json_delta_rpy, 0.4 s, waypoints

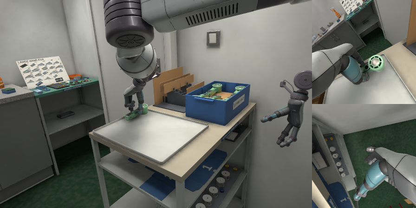R 302 -120 789, 39 72 -58, -41 -42 -81, 119, tips 21 -14 152, 30 130 154, 6 130 155. L 827 291 859, -4 -1 -100, -95 -30 4, 18, tips 22 -31 153, 23 -84 155, 9 -55 93. Base. Camera -59 763 1237, 78 -53 -33, -58 -81 -7

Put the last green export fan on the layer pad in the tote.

{"right": {"position": {"x": -0.2, "y": -0.1, "z": 0.3}, "thumb": {"thumb_x": -0.1, "thumb_y": 0.1, "thumb_z": 0.0}, "index": {"index_x": 0.0, "index_y": -0.1, "index_z": 0.0}, "middle": {"middle_x": 0.0, "middle_y": -0.1, "middle_z": 0.0}}, "left": {"position": {"x": -0.3, "y": -0.3, "z": -1.1}, "rotation": {"roll": 0.0, "pitch": -0.2, "yaw": 0.0}, "grip": 0.14, "thumb": {"thumb_x": -0.5, "thumb_y": -1.0, "thumb_z": 0.0}, "index": {"index_x": -0.5, "index_y": 0.4, "index_z": -0.1}, "middle": {"middle_x": 0.0, "middle_y": -0.1, "middle_z": 0.2}}, "base": {"forward": -0.1, "left": 0.1, "turn_left": 0.0}}
